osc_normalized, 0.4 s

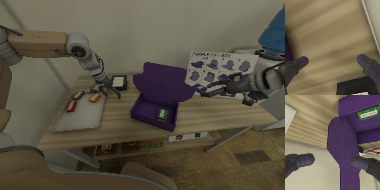R 505 -132 225, 37 61 -71, -86 52 0, 50, tips 0 -34 132, 0 33 132. L 425 335 102, 12 -12 -98, 1 99 -12, 76, tips 0 47 146, 0 -46 147. Base. Head 19 45. Camera 106 27 518, 66 23 -71, 33 -94 0

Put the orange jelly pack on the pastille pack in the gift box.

[0.000, 0.002, 0.000, 0.000, 0.000, 0.000, 0.20, 0.000, 0.000, 0.000, 0.000, 0.000, 0.000, -0.031, 0.610, -0.069, 0.049, -0.068, 0.018, -0.22, 0.000, 0.000, 0.000, 0.000, 0.000, 0.000, 0.000, 0.000, 0.000, 0.000, 0.000]
